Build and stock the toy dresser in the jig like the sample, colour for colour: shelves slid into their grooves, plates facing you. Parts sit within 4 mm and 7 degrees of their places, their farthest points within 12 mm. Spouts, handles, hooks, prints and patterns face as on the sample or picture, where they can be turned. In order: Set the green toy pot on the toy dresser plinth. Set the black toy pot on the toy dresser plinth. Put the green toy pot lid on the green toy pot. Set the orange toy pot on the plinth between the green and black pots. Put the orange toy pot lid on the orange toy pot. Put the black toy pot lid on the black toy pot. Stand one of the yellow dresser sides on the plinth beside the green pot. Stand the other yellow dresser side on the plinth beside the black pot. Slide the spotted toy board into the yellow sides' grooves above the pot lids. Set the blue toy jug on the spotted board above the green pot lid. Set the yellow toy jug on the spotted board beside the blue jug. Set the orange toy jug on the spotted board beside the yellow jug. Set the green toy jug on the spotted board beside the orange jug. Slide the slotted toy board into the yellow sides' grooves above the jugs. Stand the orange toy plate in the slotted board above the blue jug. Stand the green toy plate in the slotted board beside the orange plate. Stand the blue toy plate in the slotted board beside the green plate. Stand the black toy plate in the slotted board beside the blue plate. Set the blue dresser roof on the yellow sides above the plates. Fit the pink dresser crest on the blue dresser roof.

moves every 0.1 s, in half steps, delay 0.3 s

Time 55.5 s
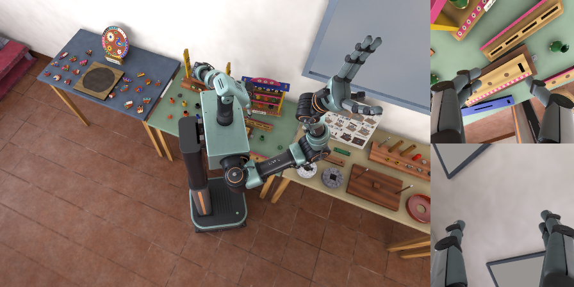C563 R576614347525407472505472596126t500425646i512574647m488574647e586743367 L538907512495600492553496415076t500549646i512456647m488456647e470813523

L421530555504478501500t500497500i500501500m500501500
L418528561502478500500t500489499i500508499m500508499
L422526563502478500500t500498500i500501500m500501500
L424526566504476501500i500497500m500497500
L422524565506476499500
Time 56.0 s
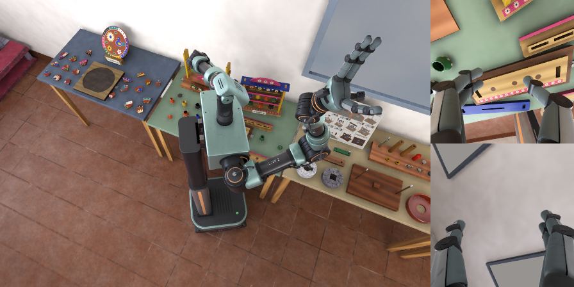C563 R576614347525407472505472596126t500425646i512574647m488574647e586743367 L513918528494600493571499429069t500545646i512459647m488459647e466799530

L420522563507476497500
L420520561507476495500
L427524556507478495500
L439528546509482495500
L464528527507490497500
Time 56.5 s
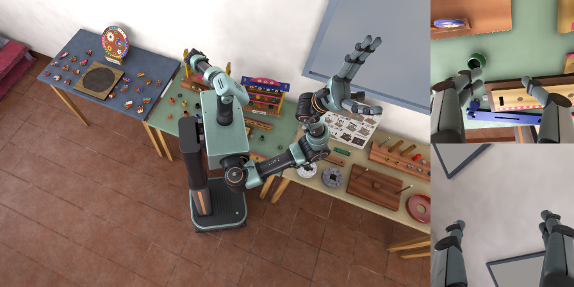C563 R576614347525407472505472596126t500425646i512574647m488574647e586743367 L493925546497600496585500447068t500543646i512458647m488458647e463796529

L482524510
L494514499
hold
hold
L499498496500498500500
